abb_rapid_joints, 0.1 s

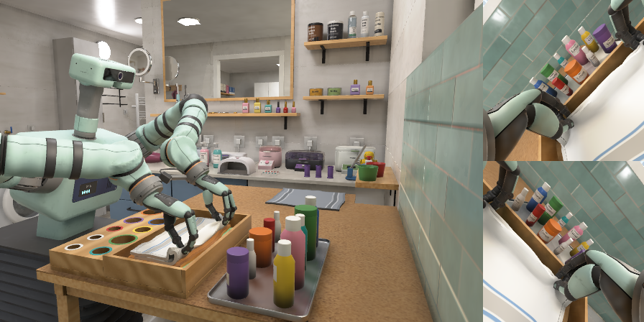R joints 100 87 -81 120 -142 71 -129, 575 -265 56, 14 0 -99, 99 -3 14, 0, tips 14 36 102, 19 49 105, 4 47 104. L joints 135 24 -108 88 94 -72 121, 581 -89 57, 14 0 -99, -99 3 -14, 1, tips 15 -36 103, 19 -50 105, 4 -48 105. Torso joints 145. Base. Camera 886 -804 307, -33 93 -14, 94 33 0
T_ROB_R: MoveAbsJ [99.6,86.9,-80.7,120.2,-141.5,71.1,-128.7], vmax, fine, tool0;
T_ROB_R: g_MoveTo 0.0;
T_ROB_R: Set_thumb [13.8,35.8,102.4];
T_ROB_R: Set_index [19.3,48.7,105.3];
T_ROB_R: Set_middle [4.4,47.4,104.3];
T_ROB_L: MoveAbsJ [134.9,24.1,-107.7,88.3,93.6,-72.0,120.6], vmax, fine, tool0;
T_ROB_L: g_MoveTo 0.9;
T_ROB_L: Set_thumb [14.7,-35.8,102.6];
T_ROB_L: Set_index [19.3,-50.4,105.2];
T_ROB_L: Set_middle [3.8,-48.1,104.5];
Set_torso [144.8];
Set_base [0.0,0.0,0.0];

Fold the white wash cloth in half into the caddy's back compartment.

T_ROB_R: MoveAbsJ [99.6,86.9,-80.7,120.3,-141.7,71.1,-128.6], vmax, fine, tool0;
T_ROB_R: Set_thumb [14.8,45.8,98.4];
T_ROB_R: Set_index [17.3,39.7,101.3];
T_ROB_R: Set_middle [3.3,46.4,103.3];
T_ROB_L: g_MoveTo 0.0;
T_ROB_L: Set_thumb [14.7,-45.8,97.6];
T_ROB_L: Set_index [17.3,-40.4,101.2];
T_ROB_L: Set_middle [3.8,-46.1,102.5];
